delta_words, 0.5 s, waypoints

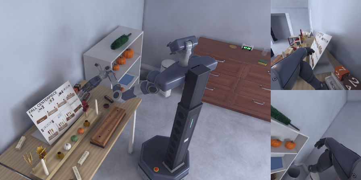R 405 1050 1977, -34 75 57, -31 -66 69, 70, tips 15 4 125, 24 89 125, 6 90 125, -10 40 66, -21 39 60. L -345 1178 1475, -67 74 -8, 28 34 90, 96, tips 15 22 118, 21 -114 119, 4 -115 120, -13 -116 116, -28 -108 100. Base. Camera 1355, 4 63 78, 100 -6 0

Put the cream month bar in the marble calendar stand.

R right 0 open 1t500500500i500500500m500500500r500500500l501500499 L right 10 up 76 near 91 tipnear 10 ccw 4 tipright 6t500494502i500502501m500503501r500502501l499497498 B500500500
